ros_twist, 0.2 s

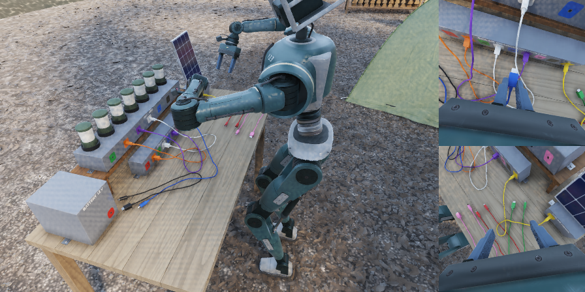R 417 -310 227, 20 43 -88, 91 -42 0, 75. L 471 94 140, 37 0 -93, 1 -100 0, 17. Base. Camera -26 1058 813, 27 -75 -61, -95 -31 -5

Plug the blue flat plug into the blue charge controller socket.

right_twist: {linear: {x: 0.000, y: 0.000, z: 0.000}, angular: {x: 0.00, y: 0.00, z: 0.00}}
right_gripper: {position: 0.075}
left_twist: {linear: {x: 0.092, y: 0.015, z: -0.072}, angular: {x: 0.03, y: -0.01, z: -0.05}}
left_gripper: {position: 0.000}
cmd_vel: {linear: {x: 0.000, y: 0.000}, angular: {z: 0.00}}
